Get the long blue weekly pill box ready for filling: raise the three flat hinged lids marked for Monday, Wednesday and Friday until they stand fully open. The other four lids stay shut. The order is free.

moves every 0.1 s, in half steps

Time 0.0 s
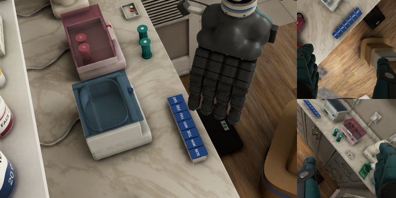C554 R525661535439556444421456542156t500404681i543593684m514593684r486593684l457593684e639656550 L531661378500600500545500589156t500597680i543407683m514407683r486407683l457407683e595571329

R504496501 L513492495t500499500i500501500m500501500r500501500l500501500
L511498495502490502500t500494500i500506500m500506500r500506500l500506500
L508508500506476501500t500488500i500512500m500512500r500512500l500512500
L507518503514458499500t500488500i500512500m500512500r500512500l500512500e502518491
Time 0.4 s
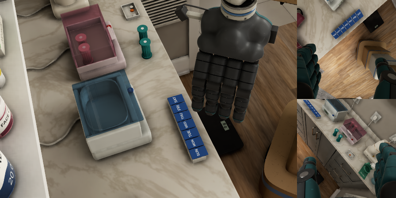C554 R525661535439556444421456542156t500404681i543593684m514593684r486593684l457593684e639656550 L531663379500600504532496595148t500589681i543415684m514415684r486415684l457415684e595573329

L505528505518442498500t500490500i500511500m500511500r500511500l500511500e503496497
L506530507520434497500t500490499i500511500m500511500r500511500l500511500e502498500
L507530511521432495500t500490500i500511500m500511500r500511500l500511500e503504497
L506528509521434493500t500490500i500511500m500511500r500511500l500511500
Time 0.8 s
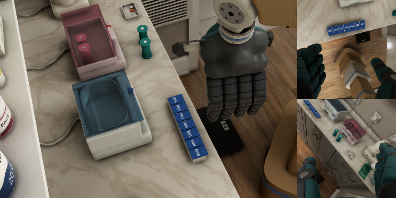C554 R525661535439556444421456542156t500404681i543593684m514593684r486593684l457593684e639656550 L530671381499599517489483598126t500579681i543427684m514427684r486427684l457427684e596571329

L506528509523434493500t500490500i500511500m500511500r500511500l500511500
L506528507522434491500t500490500i500511500m500511500r500511500l500511500e512526483
L508526506522434489500t500490500i500511500m500511500r500511500l500511500e515542478
L508526506524434486500t500490500i500511500m500511500r500511500l500511500e519548475
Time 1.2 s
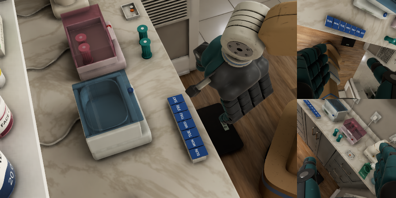C554 R525661535439556444421456542156t500404681i543593684m514593684r486593684l457593684e639656550 L529680384493594534436470570100t500567681i543442684m514442684r486442684l457442684e598576326

L508524506526436486500t500490500i500511500m500511500r500511500l500511500e521550477
L510524506527436484500t500490500i500511500m500511500r500511500l500511500
L508522506527436482500t500490500i500512500m500512500r500512500l500512500
L508520506527438482500t500490500i500512500m500512500r500512500l500512500
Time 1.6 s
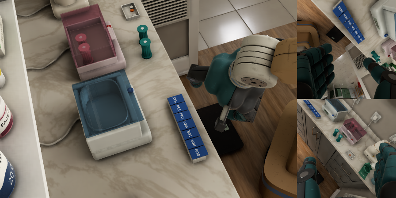C554 R525661535439556444421456542156t500404681i543593684m514593684r486593684l457593684e639656550 L529686386486588546409470529079t500559681i543453684m514453684r486453684l457453684e602585322

L507520505528440479500t500489500i500512500m500512500r500512500l500512500
L509520504530440479500t500489499i500513499m500513499r500513499l500513499
L507520505530440479500t500489499i500513499m500513499r500513499l500513499
L509518504532442476500t500488500i500513500m500513500r500513500l500513500
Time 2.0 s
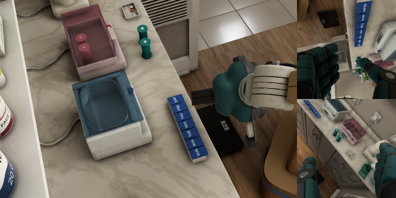C554 R525661535439556444421456542156t500404681i543593684m514593684r486593684l457593684e639656550 L529693388474578557405488473050t500546680i543470683m514470683r486470683l457470683e609595318

L508516506532444476500t500488500i500505500m500505500r500505500l500505500
L507516505533444476500t500488500i500505500m500505500r500505500l500505500
L509516502535444474500t500488500i500503500m500503500r500503500l500503500
L508512500532452476500t500487500
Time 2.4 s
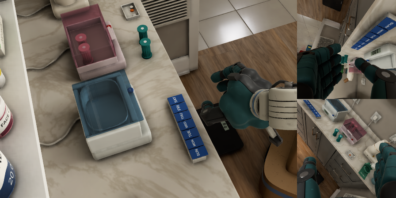C554 R525661535439556444421456542156t500404681i543593684m514593684r486593684l457593684e638656550 L530698389463569562426518436031t500534681i543476683m514476683r486476683l457476683e617606316

L507508503523464484500t500496499i500502500m500502500r500502500l500502500
L506502501514480491500t500489496i500506498m500506498r500506498l500506498
L506498499505492497500t500495500i500501500m500501500r500501500l500501500
Lt500493498i500502499m500502499r500502499l500502499
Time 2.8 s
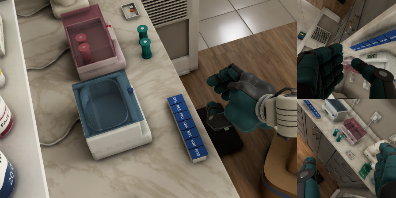C554 R525661535439556444421456542156t500404681i543593684m514593684r486593684l457593684e638656550 L530699389458565563437528428020t500526679i543480683m514480683r486480683l457480683e621611316

L504494501t500488497i500504499m500504499r500504499l500504499
Lt500501501i500499501m500499501r500499501l500499501
Lt500503502i500497501m500497501r500497501l500497501
L504494499500500500500
